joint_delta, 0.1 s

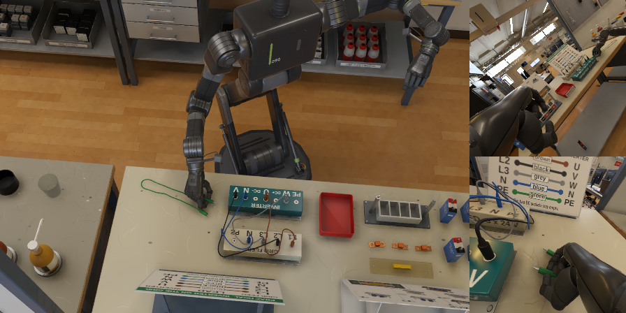R joints -10 15 35 116 26 -72 31, 365 -451 -2, 30 29 -91, 69 -72 0, 0, tips 18 35 106, 19 57 107, 6 43 64, -10 41 58, -21 41 52. L joints -44 77 55 113 130 -58 -52, 359 348 251, 24 -35 -91, -52 75 -42, 10, tips 17 -29 106, 18 -65 107, 7 -43 74, -10 -40 66, -21 -39 59. Torso joints 369. Base. Camera 1189 -743 1716, -48 23 -85, 42 91 1

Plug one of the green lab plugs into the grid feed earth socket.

R509515508527508460514500t501510495i502490495m500501499r500501498l500501499 L500499501501499499500501t500501500i500500500m500500499r500500500l500500499 B500500500
